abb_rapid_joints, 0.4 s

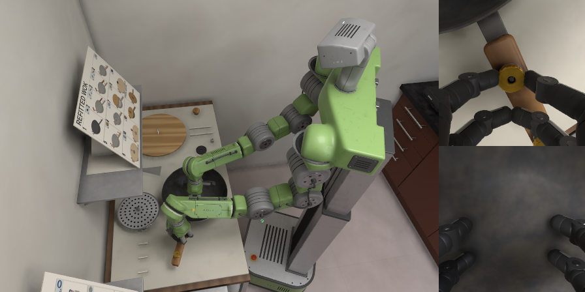R joints -40 23 39 23 32 -103 -34, 490 149 30, 1 1 -100, -28 96 1, 69, tips 18 -43 146, 18 43 147, -18 43 146, -18 -44 146. L joints 24 -11 69 46 47 -131 3, 473 379 104, 0 0 -100, -94 34 0, 18, tips 18 16 147, 18 -18 146, -18 -6 142, -18 6 142. Torso joints 776. Base. Camera 200 825 1327, 16 -61 -78, -96 -29 2
T_ROB_R: MoveAbsJ [-39.9,23.5,38.7,23.4,32.2,-102.5,-34.3], vmax, fine, tool0;
T_ROB_R: g_MoveTo 69.4;
T_ROB_R: Set_thumb [18.3,-42.9,146.5];
T_ROB_R: Set_index [18.4,42.5,146.5];
T_ROB_R: Set_middle [-18.4,42.8,146.4];
T_ROB_R: Set_ring [-18.4,-44.0,146.3];
T_ROB_L: MoveAbsJ [24.4,-11.2,69.2,45.7,47.3,-130.8,2.9], vmax, fine, tool0;
T_ROB_L: g_MoveTo 17.8;
T_ROB_L: Set_thumb [18.2,16.0,146.5];
T_ROB_L: Set_index [18.4,-17.8,146.3];
T_ROB_L: Set_middle [-18.4,-5.8,142.1];
T_ROB_L: Set_ring [-18.4,6.0,142.0];
Set_torso [775.6];
Set_base [0.0,0.0,0.0];

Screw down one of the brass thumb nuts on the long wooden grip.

T_ROB_R: MoveAbsJ [-39.9,24.2,36.6,23.0,31.4,-100.7,-35.3], vmax, fine, tool0;
T_ROB_R: g_MoveTo 70.6;
T_ROB_R: Set_thumb [18.1,-43.3,146.6];
T_ROB_R: Set_index [18.4,43.1,148.1];
T_ROB_R: Set_middle [-18.4,42.9,146.5];
T_ROB_R: Set_ring [-18.4,-39.7,148.2];
T_ROB_L: MoveAbsJ [22.3,-6.9,61.6,51.2,50.3,-135.0,-46.4], vmax, fine, tool0;
T_ROB_L: g_MoveTo 2.9;
T_ROB_L: Set_thumb [18.3,2.8,140.3];
T_ROB_L: Set_index [18.4,1.5,137.7];
T_ROB_L: Set_middle [-18.4,1.2,138.6];
T_ROB_L: Set_ring [-18.4,-0.3,138.3];
Set_torso [774.7];
Set_base [0.0,-0.1,0.0];
